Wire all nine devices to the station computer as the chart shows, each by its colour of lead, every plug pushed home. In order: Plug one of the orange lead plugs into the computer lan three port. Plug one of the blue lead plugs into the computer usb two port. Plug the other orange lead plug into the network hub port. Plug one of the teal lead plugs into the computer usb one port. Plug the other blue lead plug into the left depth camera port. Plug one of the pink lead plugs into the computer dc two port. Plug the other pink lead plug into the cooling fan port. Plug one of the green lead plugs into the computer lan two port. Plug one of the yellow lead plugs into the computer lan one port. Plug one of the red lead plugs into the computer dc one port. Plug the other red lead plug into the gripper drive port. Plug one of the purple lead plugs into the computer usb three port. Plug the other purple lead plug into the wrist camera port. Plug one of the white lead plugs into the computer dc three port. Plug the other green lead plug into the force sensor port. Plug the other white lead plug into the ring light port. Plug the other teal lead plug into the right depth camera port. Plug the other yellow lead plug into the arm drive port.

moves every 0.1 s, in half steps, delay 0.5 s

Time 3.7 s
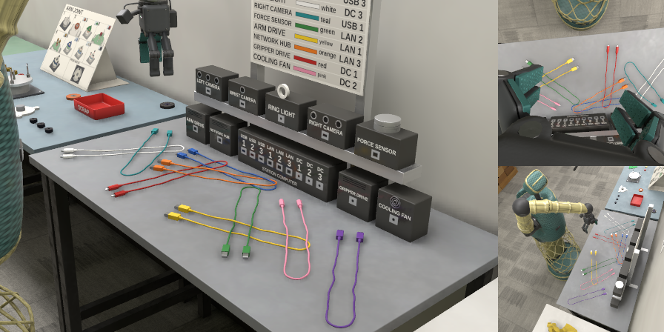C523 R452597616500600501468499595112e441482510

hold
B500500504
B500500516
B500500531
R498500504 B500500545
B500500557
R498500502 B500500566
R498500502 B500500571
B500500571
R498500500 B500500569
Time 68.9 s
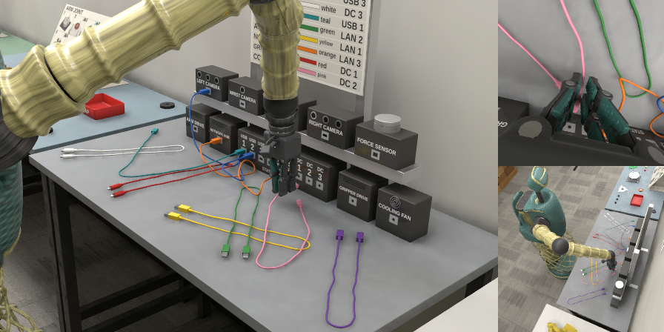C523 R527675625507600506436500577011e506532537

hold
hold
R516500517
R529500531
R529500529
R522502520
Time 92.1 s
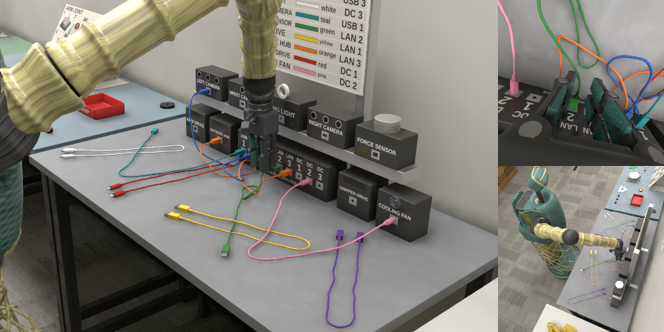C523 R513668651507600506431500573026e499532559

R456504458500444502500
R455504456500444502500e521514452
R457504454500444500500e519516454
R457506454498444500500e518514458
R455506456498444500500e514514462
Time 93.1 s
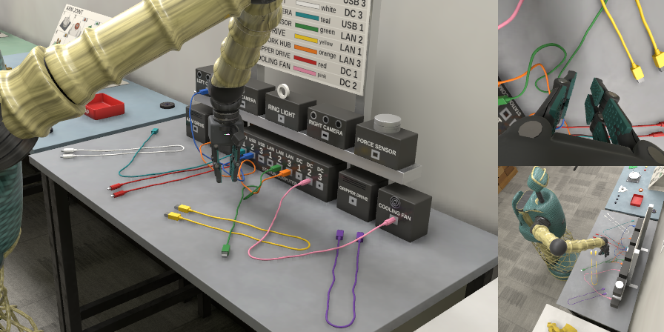C523 R489667628498600509403500476026e507531533

R466526465500450500500
R471524471500458502500
R480518480498470502500
R487512489498482500500
R494504497
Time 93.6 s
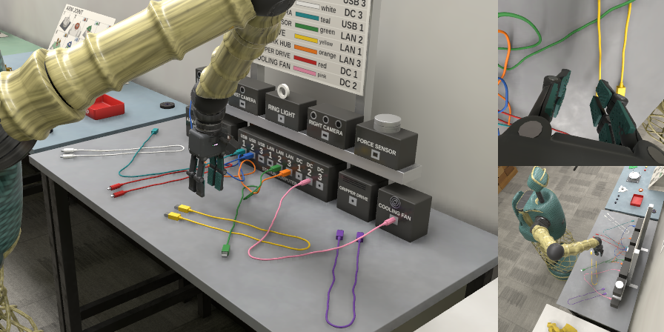C523 R478670618494600507425500434045e510535526

hold
hold
hold
R500508500500500500472
R498516500
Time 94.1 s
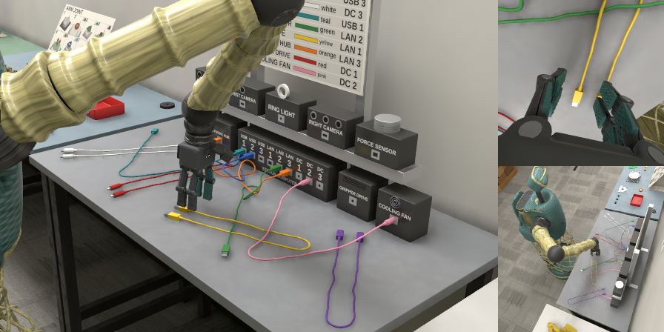C523 R472676611492600504452500412056e512539525

R496522500e507516509
R498524502
R500522500
R500518500
R498510500
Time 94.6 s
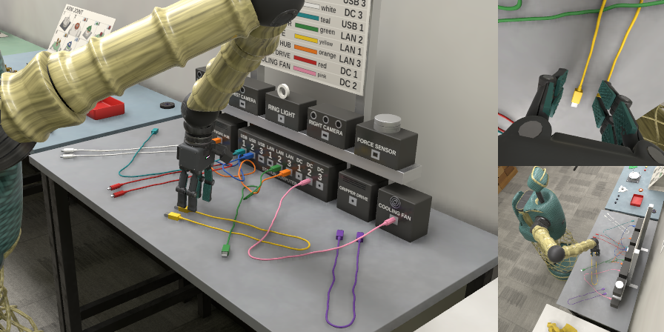C523 R472677611492600504452500412044e512539525

R498506500
hold
hold
R498504500500498502490
R498504500500498502490
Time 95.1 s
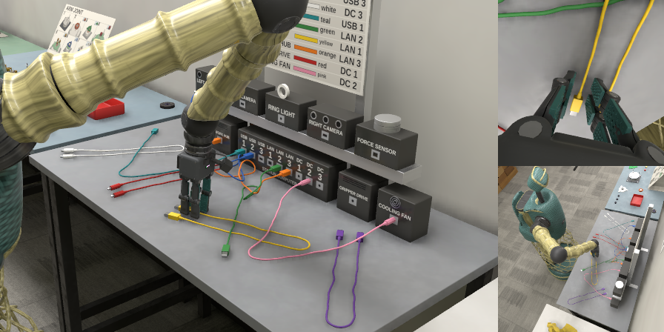C523 R472682611492600504452500412028e513543528

R498504500500500500490
R498504500500500500481
hold
hold
hold
hold
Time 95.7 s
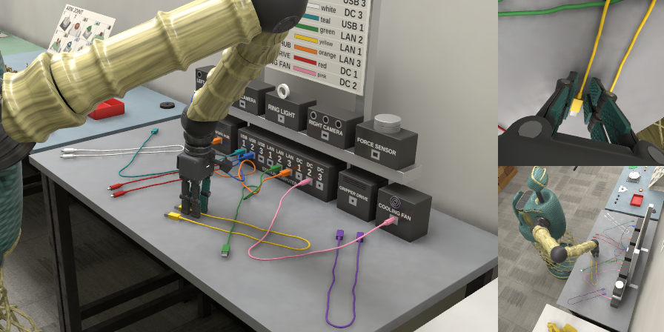C523 R472683611492600504453500412019e513543529

R505480506500512502500
R510456515500526502500
R515440525500540500500e488468483
R517440532500550498500e485466491
R522456538500556500500e485470508
R524476540500558500500e486476522
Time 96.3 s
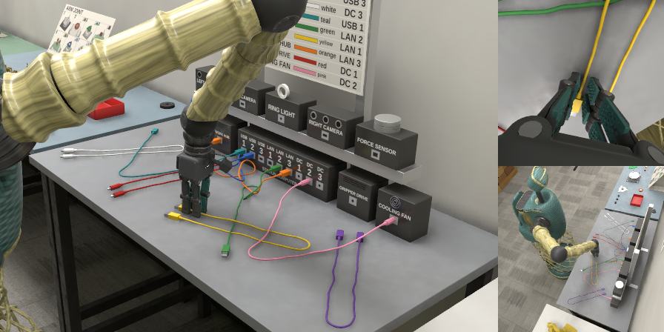C523 R471683611492600504453500412015e513543529

R524490540500556500500e485482532
R524496540500556500500e484484536
R522496538500558500500e484484538
R524496540500558498500e484482540
R524498540502556498500
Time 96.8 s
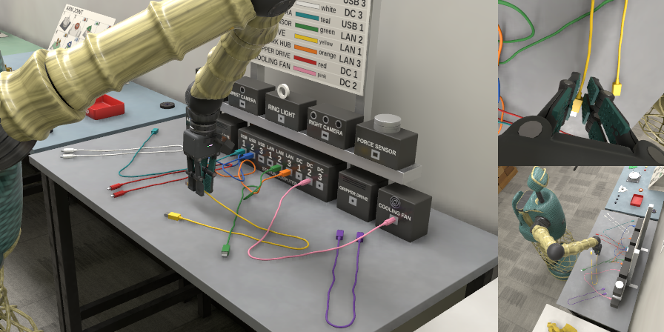C523 R476670618494600507423500436015e510535527

R522498538502556500500
R522496538500556500500e480484542
R524496538500556500500e478488544
R524498540500556498500e477488547
R524498540500558498500e477488547
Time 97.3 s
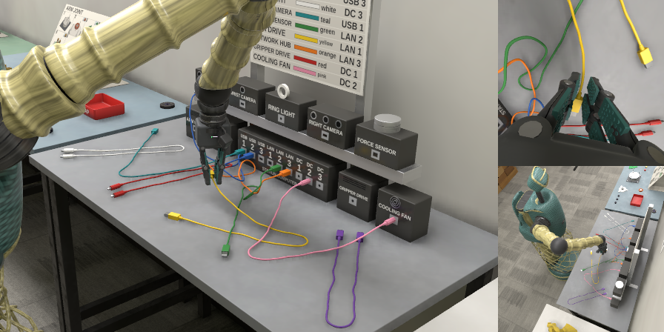C523 R483668628498600509401499486015e505530536

R524498540500558500500
R528502541502554500500
R539518548500544498500
R547532552500534500500e499534550
R540532542502520500500e509540533
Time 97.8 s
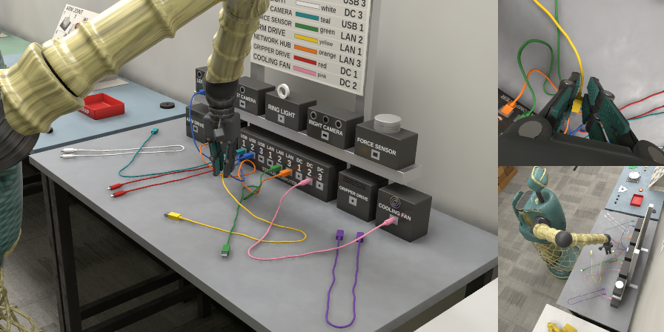C523 R489668639503600508407500538015e500527548

R529524525
R513510511
R502502504
hold
hold
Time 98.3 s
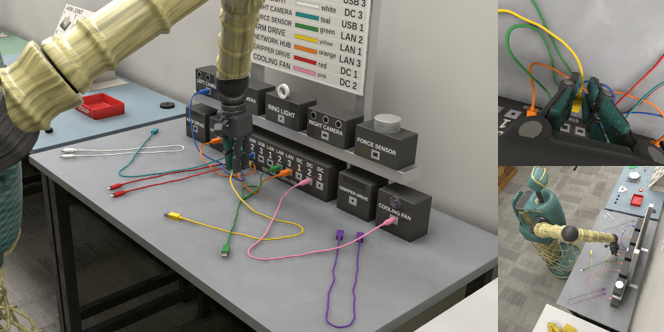C523 R499671651506600505434500575015e496529562

R515498513
R528498523
R529500525
R524500520
R518498514
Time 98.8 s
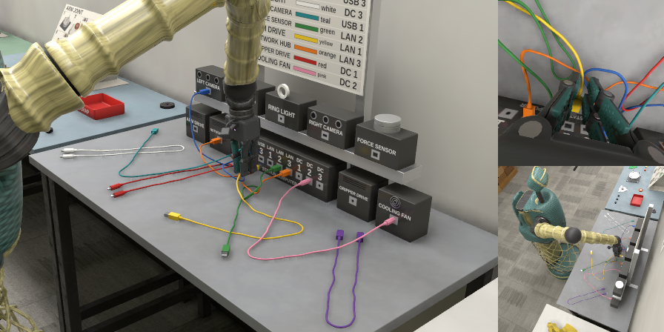C523 R503675655507600506436500577015e497533565

R511498511
hold
hold
hold
R505500506
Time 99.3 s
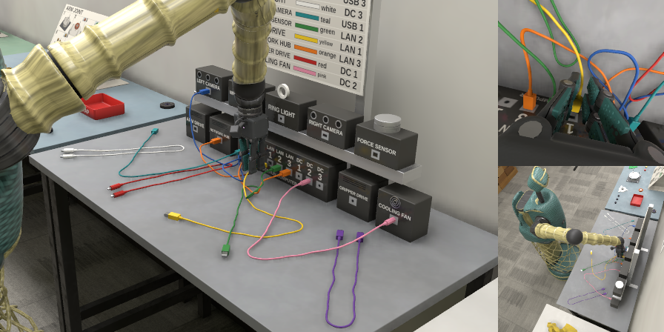C523 R509675660507600506436500577015e498537566

R507500507e506510499
R509500509
R511500511
R513500511
R511500511
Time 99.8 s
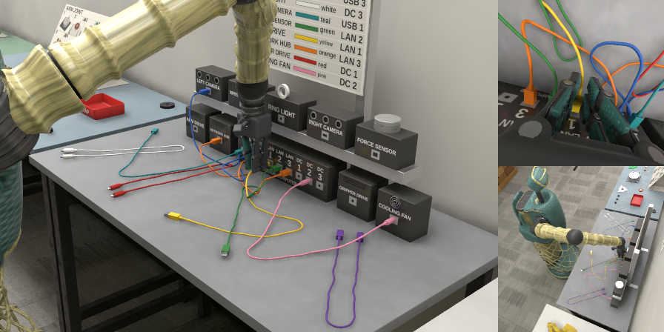C523 R510675661507600506436500577015e499538567

R509500509
hold
R507500505
R502500504
R502500502
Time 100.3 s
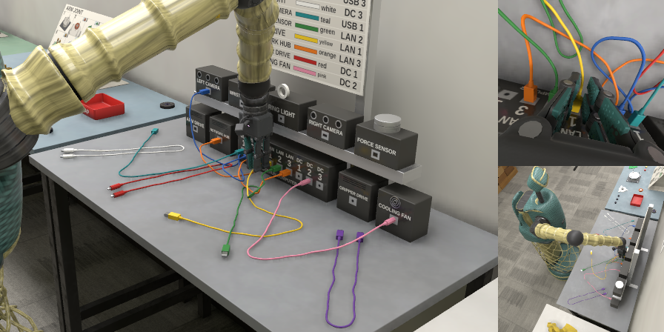C523 R511675662506600506436500577015e499540567

hold
hold
R500500500500500500500
hold
hold
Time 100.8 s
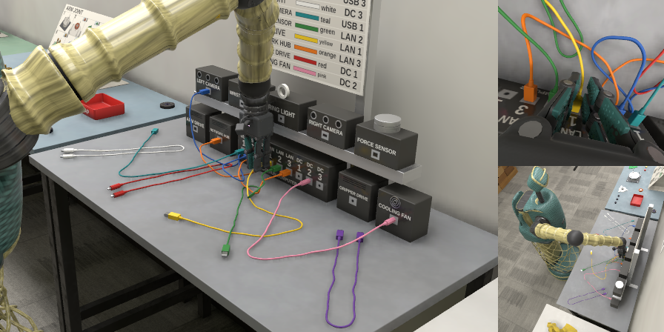C523 R512675662506600505436500577015e499539567

hold
R500500502500500500511
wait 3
R496492496
R487474489
R476462480500490498500
R465464469500470498500
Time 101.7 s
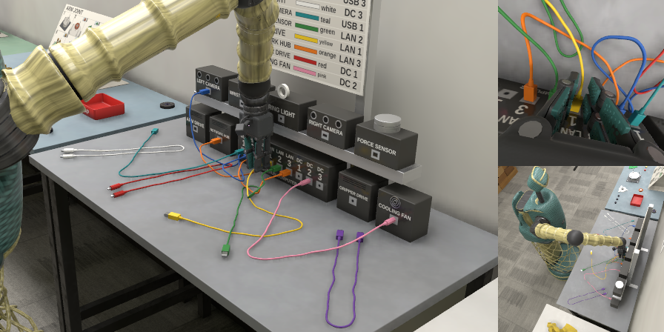C523 R512675662507600506436500577025e499539567

R458476466500452500500e515488452
R457486468500446502500e521500452
R457492472498446502500e518502460
R453494477498444500500e515504468
R450496481500444500500e514508475
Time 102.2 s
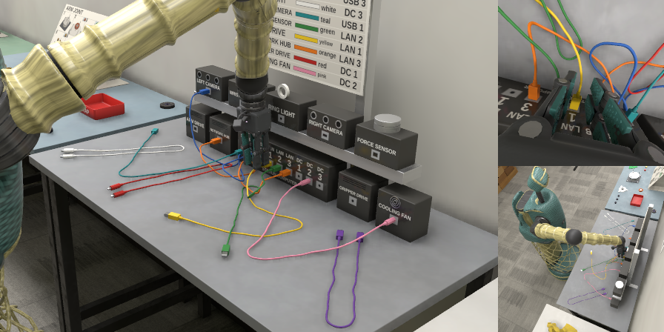C523 R509670660507600506434500575026e498535564

R448498487500446500500e512510481
R449502489500446502500
R447502491500444502500
R447502491500444500500
R447502491498446500500e508514499
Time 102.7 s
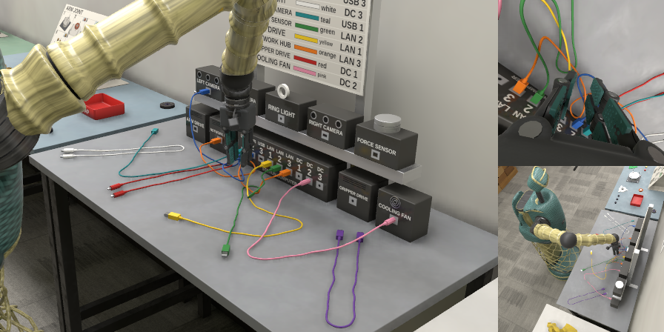C523 R497666652503600509406500535026e502533553

R447504491498446500500e510518499
R447504491500444502500e510518499
R445502491500444502500e508516501
R445500491500446500500e505514506
R447502491500446500500e503514510
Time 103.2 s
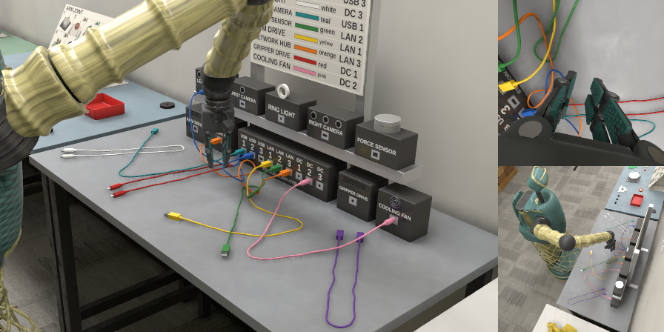C523 R483666649499600510401500483026e504535550

R447504491500444500500e503514512
R447504491500446500500e503516514
R445502491498446500500
R447502491498444502500
R447502491500444502500
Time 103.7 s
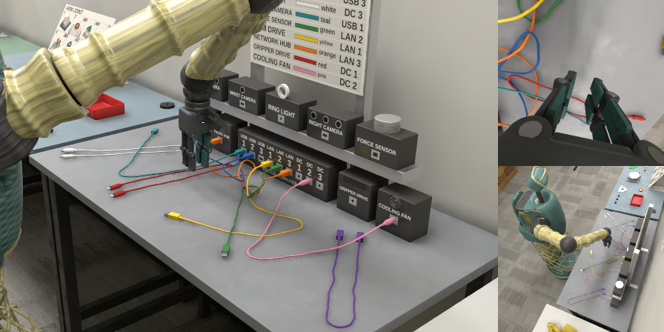C523 R469667646494600507423500436026e506539551

R447504491500446500500e498514520
R447502491500446500500e498516522
R447506491500446502500e496516524
R449508493500446502500e493514529
R451514493500444500530e491516533
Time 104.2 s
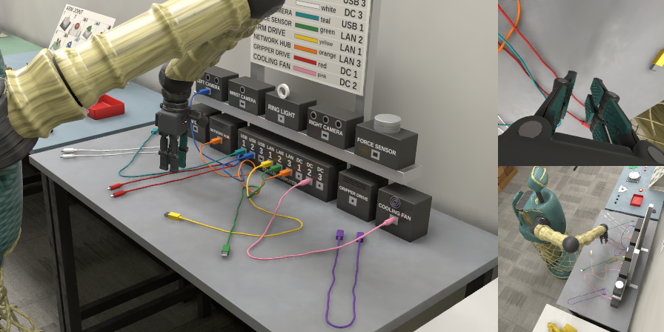C523 R454667644491600503465500406026e506542555

R451518493500444500500e491518535
R453522493500448500500e492522537
R461522492500452500500e489520535
R467520493500460500500e493520529
R476514496500472500500e494514521
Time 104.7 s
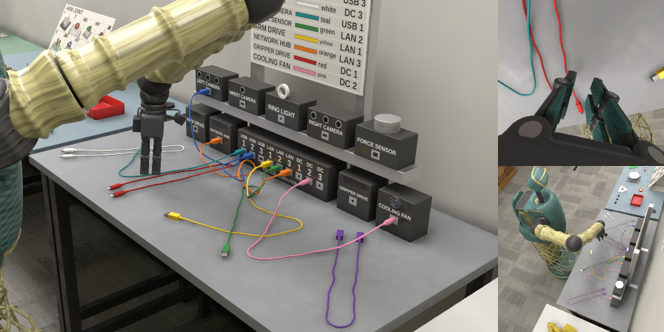C523 R441669642490600499511500401026e505545561

R486508499500482500500
R494504499
hold
hold
hold
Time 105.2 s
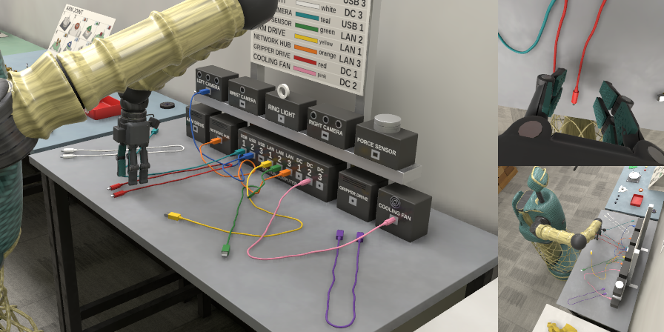C523 R428674640493600495560500420056e503551571

R498506500500500500468
R496516500
R496522500
R498524500
R500522500500498500500
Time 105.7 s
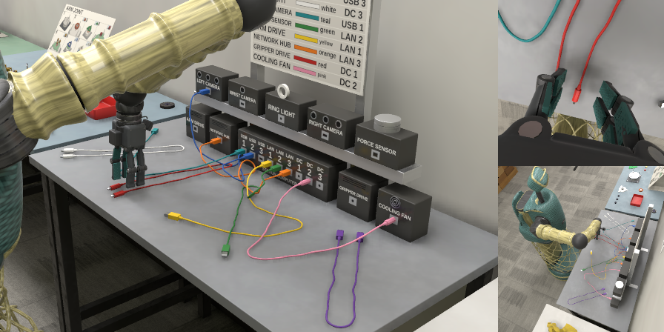C523 R427676639493600494566500425056e502551573

R500518500
R500512500500500500500
R500506500
hold
hold
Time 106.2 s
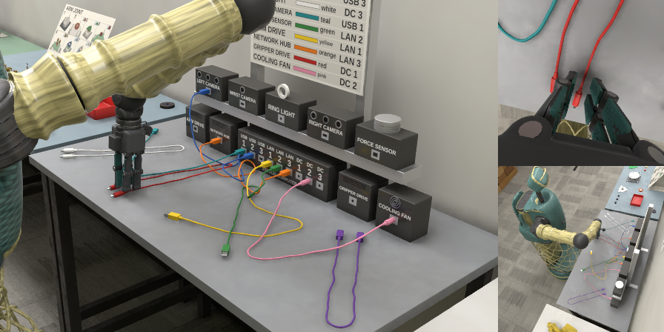C523 R426680639493600494566500425024e501553575

R500502500500500500476
hold
hold
hold
hold
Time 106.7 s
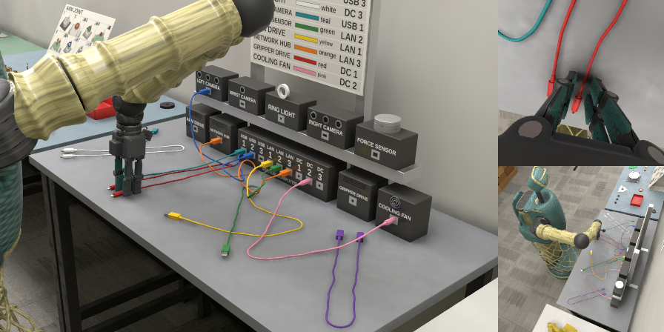C523 R426683639493600494566500425024e501555576

hold
R506478495500512500500e508492481
R515456490500526500500
R527438485500538500500
R534436478498548500500e515456434
R540448478498556500500e517462430
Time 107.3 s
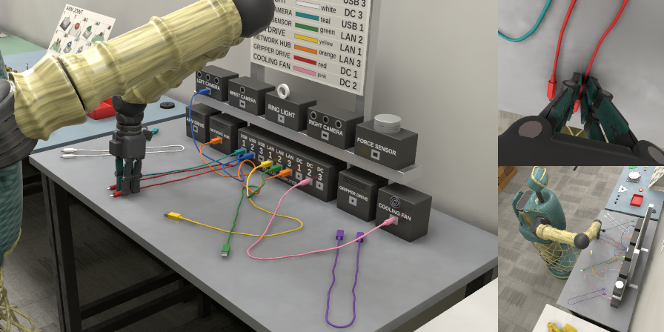C523 R426683639493600494566500425011e501555576

R544464475500556500500e515470434
R546476475500556500500e514476438
R546480475500556500500e512478438
R548482475498556500500e508478441
R548482473498556500500e506478443
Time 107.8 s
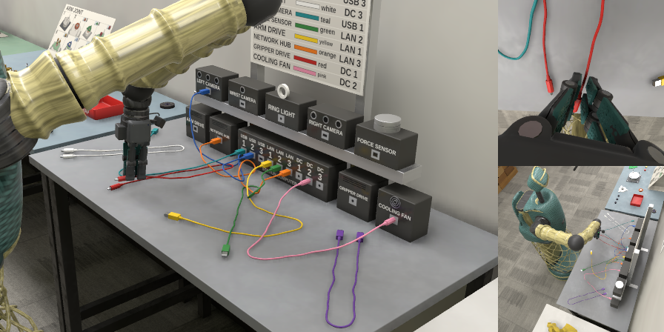C523 R433669636491600497539500408011e504547565

R546484475500554498500e506480443
R548484475500554498500
R550486477500556500500
R552488479500556500500e503484447
R554490480498556498500e503490451
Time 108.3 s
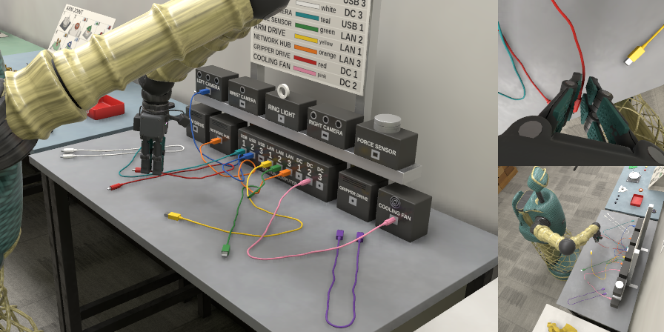C523 R445663629490599501486500401011e508540547

R558492482498556498500
R559494484500556500500
R561496486500556500500
R565498485500556498500e500494464
R565498487500554498500e501496466
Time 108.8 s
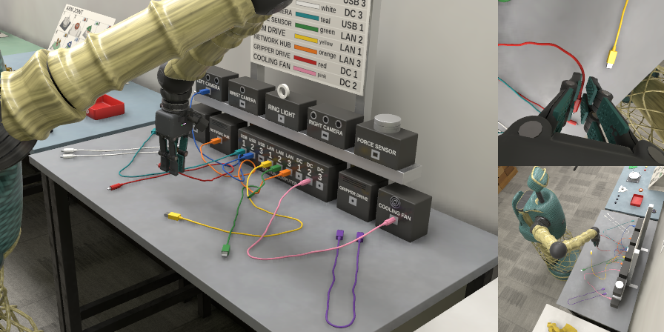C523 R458660623492599506442500418011e509536531

R565500487500554498500e499496472
R565500489500556498500e498494478
R564502494500556500500e497494486
R562504500500556500500e496494496
R559508506500556498500e497496508
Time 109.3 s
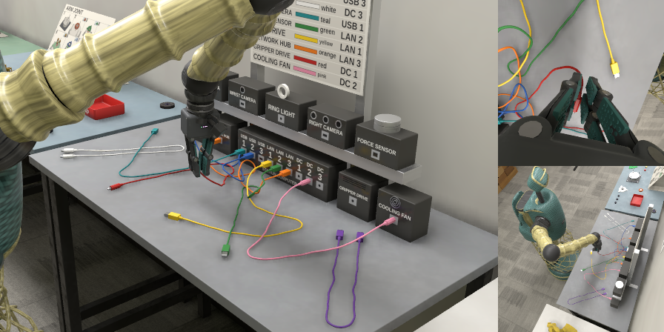C523 R476659618496600509407499464011e509533519

R558512512500556498500
R554516521500556500500
R553520527500556500500e498500542
R556524535500554498500e499506552
R558530540500552498500e500512558
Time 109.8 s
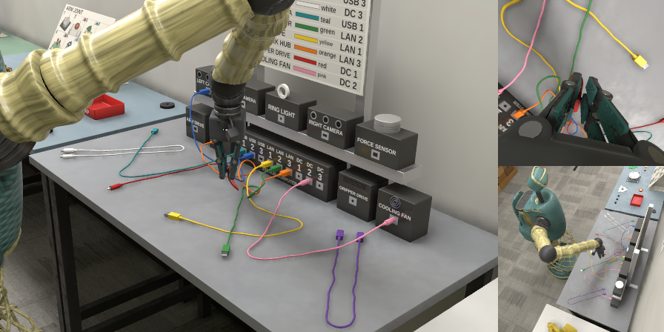C523 R494660616501600509401499516011e509532514

R559538546500542500500e504524562
R557542547500530498500e508532558
R546538538502516498500
R529526525
R511512511
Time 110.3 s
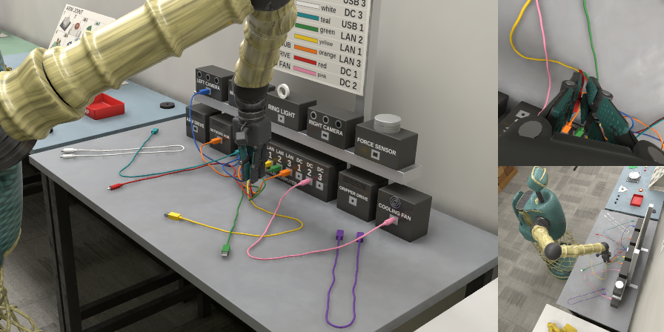C523 R509665623505600507423500563011e509533523

hold
R498500500
hold
hold
hold
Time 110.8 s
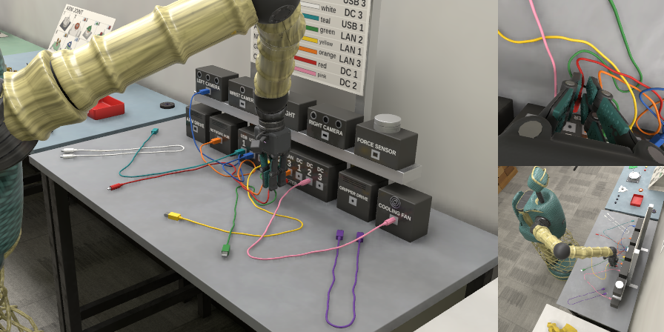C523 R522675632507600506436500577011e511540536

hold
R516498517
R531498531
R531500531
R522500522
R516498515e505512506
R511498511
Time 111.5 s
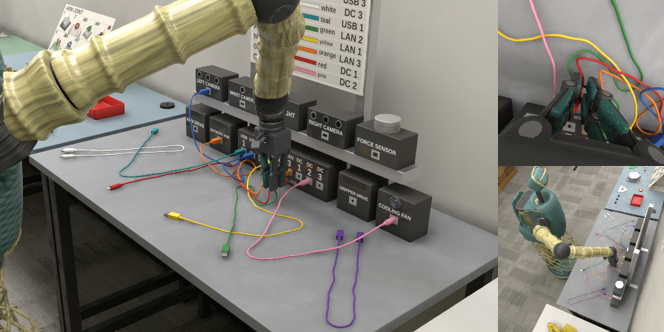C523 R521675632507600506436500577011e511540536

R509500507
hold
hold
hold
R507500505
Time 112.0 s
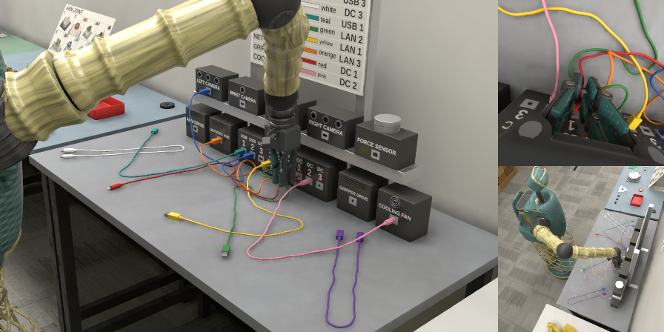C523 R528675638507600506436500577011e511544540

R509500509
R511500509
R511500511
R511500509
R507500507
R509500507
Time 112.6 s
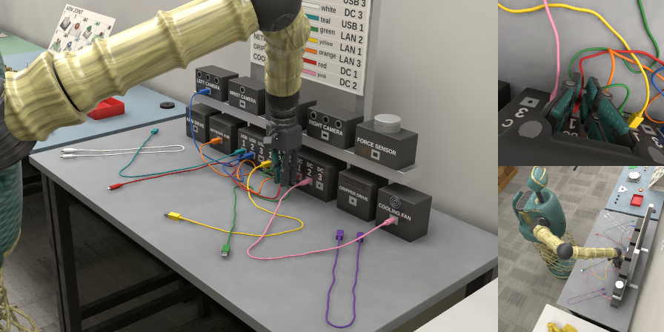C523 R529675639507600506436500577011e512545541

hold
R505500506
R502500502
hold
hold
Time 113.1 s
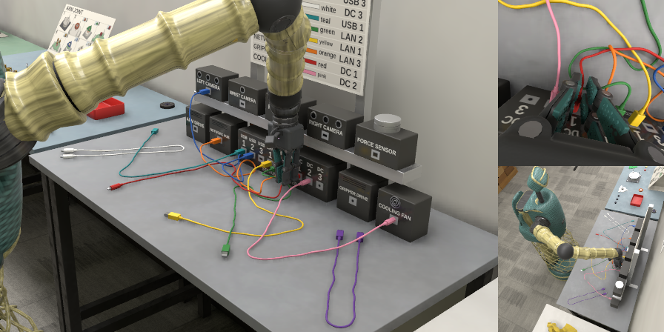C523 R530675640506600505436500577011e512545541

R500500502500500500500
hold
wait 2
R500500500500500500511
hold
hold
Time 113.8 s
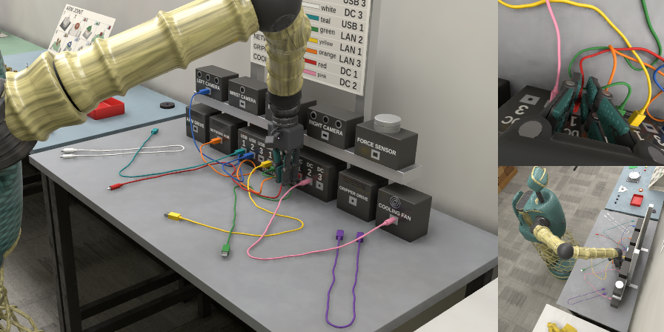C523 R530675640506600506436500577011e512545541

hold
R494492499
R485474491
R474460479500490498500
R458462466502468500500e501478448
R448474461500452500500e506488441
R444486467500446500500e505496453
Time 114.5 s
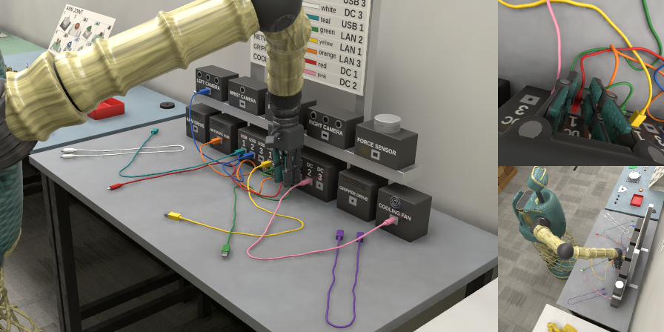C523 R530675640506600505436500577022e512545541

R442490482500444500500e505500467
R437496494498444500500e504506483
R436498502498444502500
R435502509498444502500
R433502515500444500500
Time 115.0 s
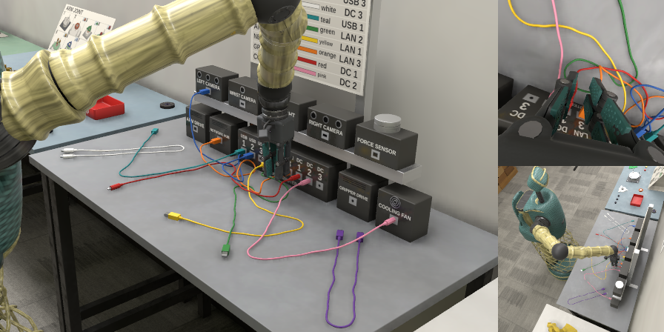C523 R521667633506600507422500562022e511539531

R431502517500444500500e502508518
R431502515500446500500e506516516
R433502515500444502500
R433502515500444502500
R433502517500444500500
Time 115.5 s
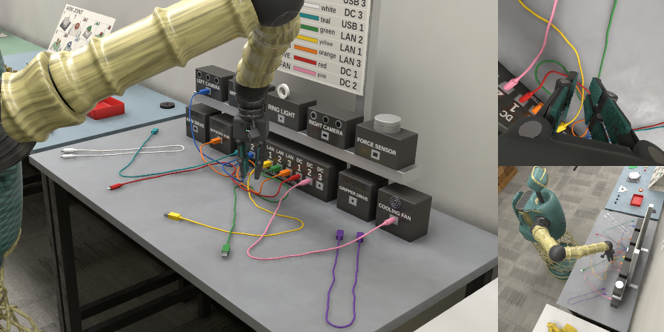C523 R507666631502600509402500519022e512540528

R431502517500446500500e499512530
R431502515500446502500e501516528
R433504513500444502500e499514532
R435502515500444500500e496512537
R433502517500444500500e494512541
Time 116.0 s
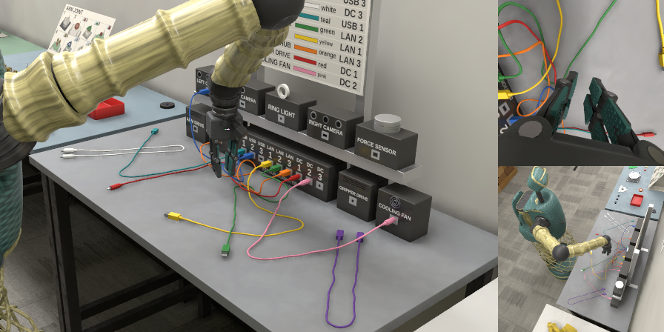C523 R489666635497600509406500467022e512542534

R431502517500444500500e492512543
R433502515500446500500e490510545
R433502513500446502500e490512543
R433502515500444502500e488510545
R433502515500444500500e487510548
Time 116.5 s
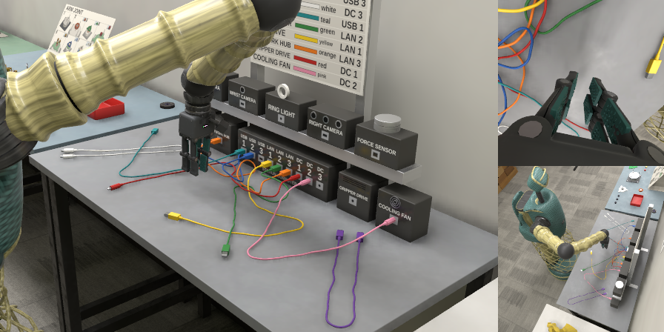C523 R468667640493600506440500420022e511545543

R433504515500444500500e485514552
R435506515500446500500e483516552
R437510514500446502534e479516554
R437516512498444502500e480522556
R441520514500446500500e480526556
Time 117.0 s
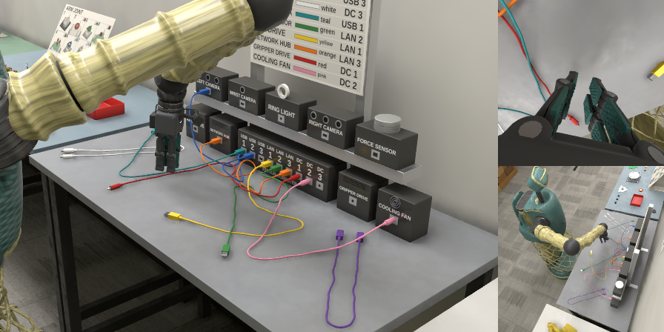C523 R450668644491600501488500401022e508547556

R447524513500452500500e483526550
R457524508500458500500
R471518507500470500500
R482512504500482502500
R492506501
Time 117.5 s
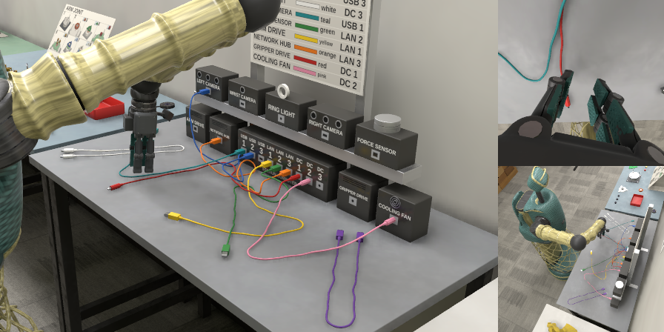C523 R433670648491600496540500408048e503552570

hold
R500498500
hold
R498502500500500498468
R496510500500498500500
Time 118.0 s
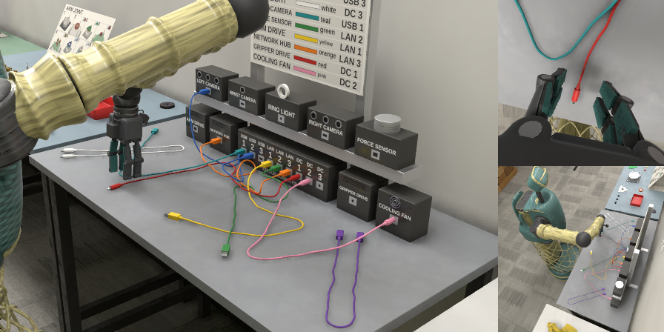C523 R423675651493600493567499426056e499556581

R496518500500496500500
R498524500
R498524500e501518508
R498520500
R500516500
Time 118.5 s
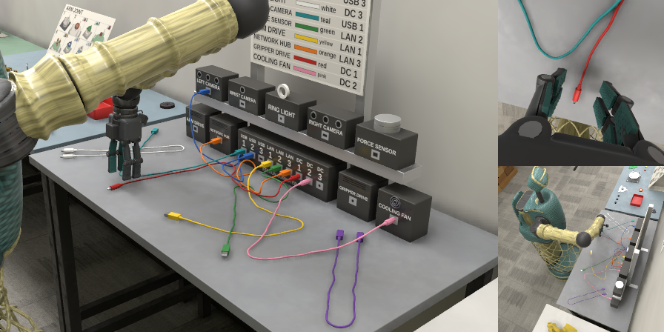C523 R422676651493600493568500427056e499557581

R500508500
R498504500
R498502500502500500476
hold
hold
